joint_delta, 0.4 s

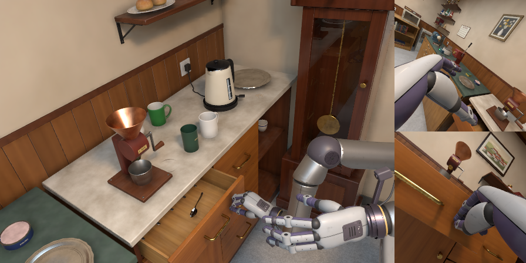R joints -31 80 96 40 -92 -22, 620 -6 761, 79 -15 -59, 58 -9 81, 0, tips 16 44 136, 23 55 137, 5 54 137, -11 29 77. L joints -37 -16 146 70 -66 6, 379 260 1127, 91 -27 -32, -33 -93 -16, 106, tips 17 12 136, 28 -115 137, 5 -116 138, -18 -116 134. Camera 294 727 1659, 43 -71 -56, -89 -45 -11

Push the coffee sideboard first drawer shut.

R564519356430593435500t500503499i500502501m500499500r500500501 Lm500500500
